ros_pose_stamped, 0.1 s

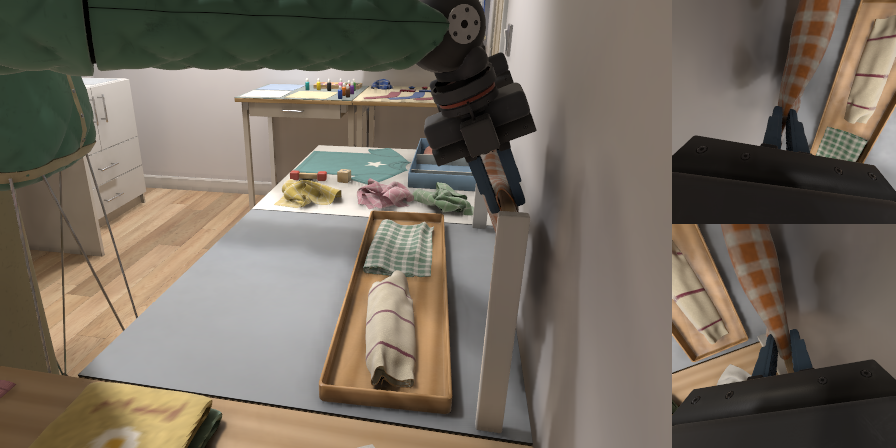R 1002 -441 279, 41 6 -91, 91 -10 40, 19. L 1016 -241 296, 39 -15 -91, -91 9 -41, 8. Base. Camera 875 -1063 494, -11 92 -38, 99 12 -1
right_pose: {position: {x: 1.0020, y: -0.4410, z: 0.2794}, orientation: {x: 0.720, y: 0.661, z: 0.177, w: 0.119}}
right_gripper: {position: 0.0186}
left_pose: {position: {x: 1.0160, y: -0.2410, z: 0.2959}, orientation: {x: -0.647, y: 0.731, z: -0.190, w: 0.100}}
left_gripper: {position: 0.0077}
base: {forward: 0.0000, left: 0.0000, turn_left: 0.000}

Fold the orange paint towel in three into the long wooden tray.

right_pose: {position: {x: 1.0003, y: -0.4407, z: 0.2841}, orientation: {x: 0.720, y: 0.661, z: 0.177, w: 0.118}}
right_gripper: {position: 0.0158}
left_pose: {position: {x: 1.0161, y: -0.2411, z: 0.2957}, orientation: {x: -0.647, y: 0.731, z: -0.189, w: 0.100}}
left_gripper: {position: 0.0041}
